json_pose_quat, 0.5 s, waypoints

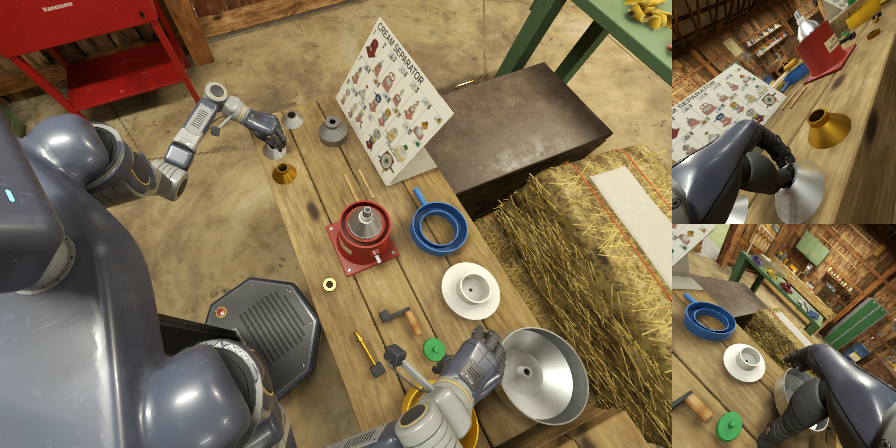R 423 -400 216, 25 0 -97, 97 0 25, 96, tips 15 -12 123, 21 106 124, 4 106 125, -13 107 122, -28 104 102. L 459 379 26, 22 -31 -93, -53 76 -38, 0, tips 15 -40 124, 23 -55 126, 7 -55 125, -10 -40 60, -21 -39 55. Base. Camera 229 -263 864, 23 32 -92, 80 -60 -1
{"right": {"position": [0.423, -0.400, 0.216], "rotation": [0.092, 0.701, 0.702, 0.090], "gripper": 0.096, "thumb": [0.015, -0.012, 0.123], "index": [0.021, 0.106, 0.124], "middle": [0.004, 0.106, 0.125], "ring": [-0.013, 0.107, 0.122], "little": [-0.028, 0.104, 0.102]}, "left": {"position": [0.459, 0.379, 0.026], "rotation": [0.058, -0.296, 0.936, -0.183], "gripper": 0.000, "thumb": [0.015, -0.040, 0.124], "index": [0.023, -0.055, 0.126], "middle": [0.007, -0.055, 0.125], "ring": [-0.010, -0.040, 0.060], "little": [-0.021, -0.039, 0.055]}, "base": [0.000, 0.000, 0.000]}

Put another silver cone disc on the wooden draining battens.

{"left": {"position": [0.472, 0.351, 0.065], "rotation": [0.058, -0.296, 0.936, -0.182], "thumb": [0.016, -0.047, 0.122], "index": [0.023, -0.051, 0.124], "middle": [0.006, -0.053, 0.124], "ring": [-0.010, -0.041, 0.058], "little": [-0.021, -0.040, 0.053]}}
